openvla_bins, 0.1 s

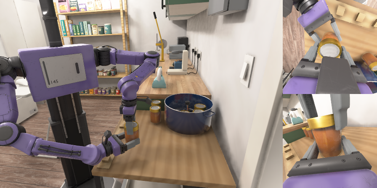R -42 217 820, 83 -24 51, 56 29 -78, 72. L -48 160 795, 4 93 37, 9 -37 92, 73. Base. Camera 586, -5 -93 -36

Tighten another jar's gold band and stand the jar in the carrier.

128 128 128 128 128 128 168 128 129 128 130 157 140 180 128 128 128
